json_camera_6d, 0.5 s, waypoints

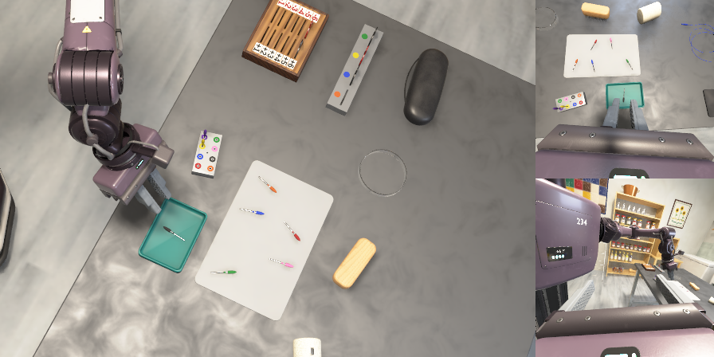R -652 100 1063, 54 -73 42, 84 43 -32, 110. L -172 32 1315, 31 56 77, -52 78 -36, 18. Camera 1388, 13 -34 -93
{"right": {"position": [-0.652, 0.100, 1.063], "rotation": [-0.055, -0.530, -0.846, 0.842, 0.432, -0.325], "gripper": 0.110}, "left": {"position": [-0.172, 0.032, 1.315], "rotation": [0.798, 0.283, -0.533, -0.517, 0.776, -0.362], "gripper": 0.018}}

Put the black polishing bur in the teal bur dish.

{"done": true}
